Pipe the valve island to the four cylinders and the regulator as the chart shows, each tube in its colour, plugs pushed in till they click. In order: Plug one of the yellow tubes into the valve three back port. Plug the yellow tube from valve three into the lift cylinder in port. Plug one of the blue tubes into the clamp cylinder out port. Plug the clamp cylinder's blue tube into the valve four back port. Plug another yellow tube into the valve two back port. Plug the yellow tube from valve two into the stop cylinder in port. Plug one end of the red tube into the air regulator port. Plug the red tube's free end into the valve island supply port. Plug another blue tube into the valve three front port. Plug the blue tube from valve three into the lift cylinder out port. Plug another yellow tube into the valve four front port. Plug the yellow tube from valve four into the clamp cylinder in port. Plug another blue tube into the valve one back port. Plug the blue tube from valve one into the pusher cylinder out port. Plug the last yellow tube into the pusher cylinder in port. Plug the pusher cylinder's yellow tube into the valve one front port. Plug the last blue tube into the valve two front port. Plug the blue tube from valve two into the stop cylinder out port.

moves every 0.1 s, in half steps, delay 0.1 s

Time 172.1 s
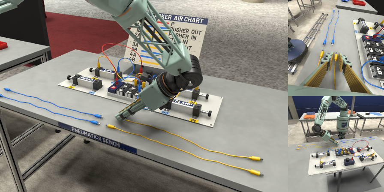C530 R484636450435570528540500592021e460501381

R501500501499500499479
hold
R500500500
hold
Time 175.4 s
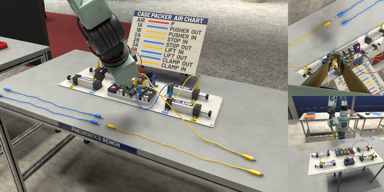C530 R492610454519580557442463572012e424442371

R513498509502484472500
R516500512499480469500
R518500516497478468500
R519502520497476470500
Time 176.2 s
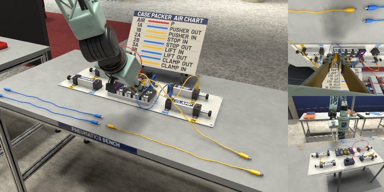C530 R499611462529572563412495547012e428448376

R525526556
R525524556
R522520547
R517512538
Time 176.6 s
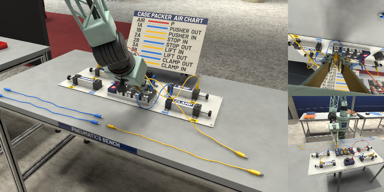C530 R504617473528571565408499540012e431456382

R514510532
R511506526
R509504519
R506502511
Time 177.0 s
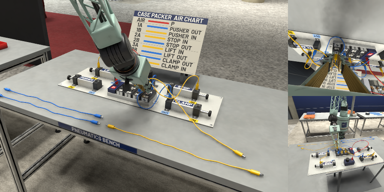C530 R507619480529570565409499541012e432460386

R503502503
hold
hold
hold
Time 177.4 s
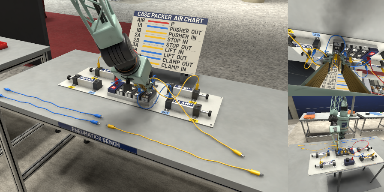C530 R507619481529570565409500541012e432461386

hold
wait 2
R500504500
R500508500
R500510500
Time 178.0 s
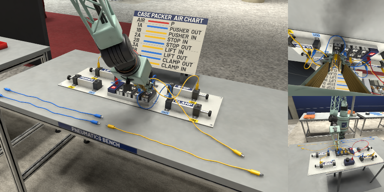C530 R507620481529570565409500541012e432461386

R500510500
R500512500
R501512499499500499500
R501514499
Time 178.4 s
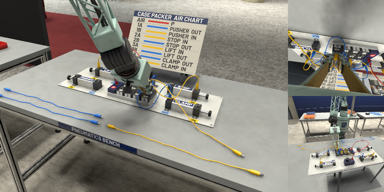C530 R507622481529570565409500541012e433463387

R500516500
R500516500
R500520500
R501524499
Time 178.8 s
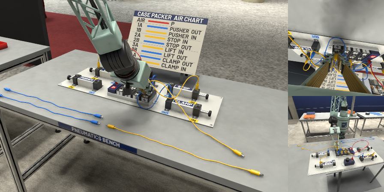C530 R507623481530569566409500541012e434464387

R501524499
hold
hold
R500506500
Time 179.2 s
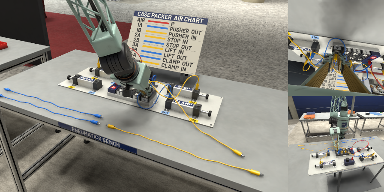C530 R507624481529569566409500540012e434464388

R500498500
R501496499
R501496499
hold
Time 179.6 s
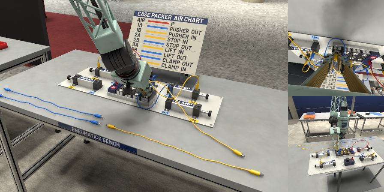C530 R507624481529570565409500541012e433464388

hold
R501498499499500501510
R501500499501500499509
hold
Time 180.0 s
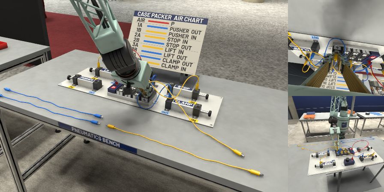C530 R507624481529571565409500540014e434464387

hold
hold
hold
hold
R494486489
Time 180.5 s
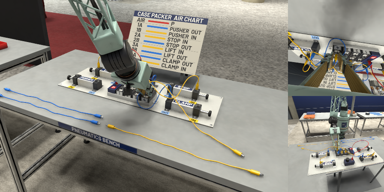C530 R507624481529570565409500541021e434464387

R488472475
R483456460
R483452454499498501500
R487448450496494504500
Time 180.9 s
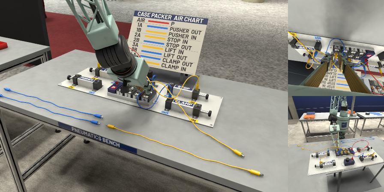C530 R504615473529570565409501541021e430455381

R491450445493488507500
R503460446492484509500
R515468446492484509500
R528482449489482509500
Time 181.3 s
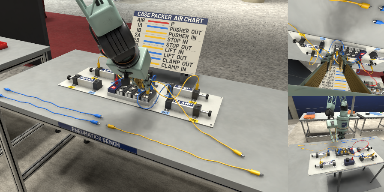C530 R505606462521574564405498532021e430447371

R541490453490482507500
R549496455489480506500
R556504457487478505500
R561508461485478502500
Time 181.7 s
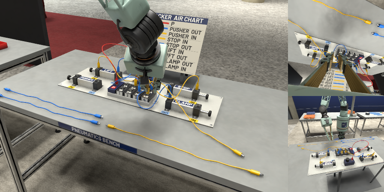C530 R514604452508580560402497518021e437450364

R569512460482476499500
R569510460479472494500
R569510460476474491500
R562510465474476490500
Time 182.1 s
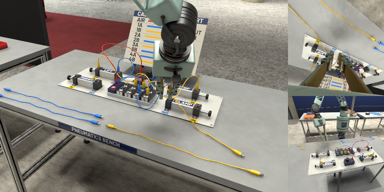C530 R529607443499588548400500498021e446459362

R555508472473478486500
R551508474471478484500
R547504478470480483500
R546504480468480482500
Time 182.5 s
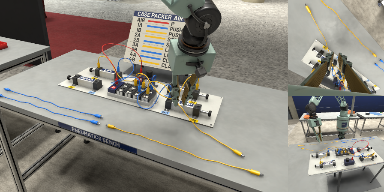C530 R541608436501596529402506481021e449467366

R540504483468482482500
R540504483468484482500
R538506486467484480500
R535506486465484482500
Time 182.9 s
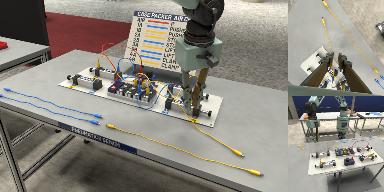C530 R550609432509599508407511466021e450472373

R535504486465484482500
R533508487465484482500
R532510489465486482500
R532510489464486480500
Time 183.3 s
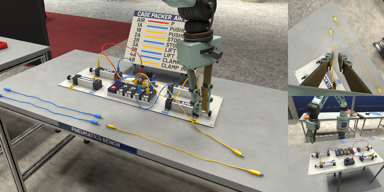C530 R558610428520597486413512452021e449480382

R531516487464486480500
R531520487464486480500
R531524487464486480500
R531530487464486483500
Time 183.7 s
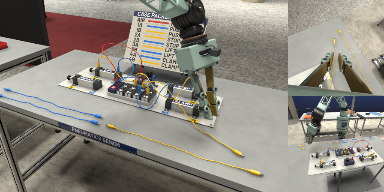C530 R565613424534588466419508441021e449490390

R529534486464488483500
R526538486465488484500
R522540488471490487500
R517536491478492488500
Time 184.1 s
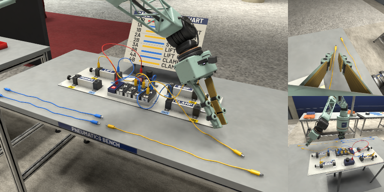C530 R572620420544575451425501434021e450504398

R513530495488494492500
R508524494
R504514496
hold
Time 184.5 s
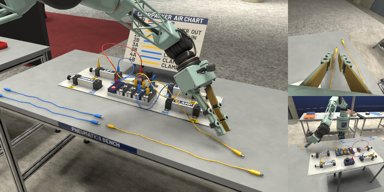C530 R574625418548571448426500433021e451510399

hold
hold
hold
hold
R511508488
